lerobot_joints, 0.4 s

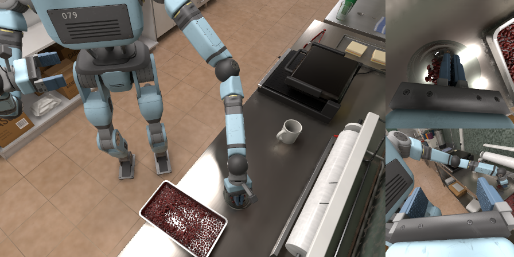R joints 36 15 -21 116 -72 77 -34, 465 -54 533, -29 95 -7, 96 29 -5, 94. L joints 43 35 -48 53 -133 52 16, 752 483 46, 41 4 -91, 9 -100 0, 4. Torso joints 543. Camera 1101 253 1023, -59 8 -80, 15 99 0
{"right_j1.pos": 36.5, "right_j2.pos": 15.4, "right_j3.pos": -21.2, "right_j4.pos": 115.8, "right_j5.pos": -72.0, "right_j6.pos": 77.4, "right_j7.pos": -33.6, "right_grip.pos": 100, "left_j1.pos": 42.8, "left_j2.pos": 35.2, "left_j3.pos": -47.9, "left_j4.pos": 53.0, "left_j5.pos": -132.5, "left_j6.pos": 52.4, "left_j7.pos": 16.3, "left_grip.pos": 4, "t1.pos": 543.3}

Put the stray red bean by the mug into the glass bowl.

{"right_j1.pos": 36.5, "right_j2.pos": 15.4, "right_j3.pos": -21.2, "right_j4.pos": 115.8, "right_j5.pos": -72.0, "right_j6.pos": 77.4, "right_j7.pos": -33.6, "right_grip.pos": 100, "left_j1.pos": 42.8, "left_j2.pos": 35.3, "left_j3.pos": -47.9, "left_j4.pos": 53.4, "left_j5.pos": -132.6, "left_j6.pos": 52.6, "left_j7.pos": 16.6, "left_grip.pos": 19, "t1.pos": 543.3}
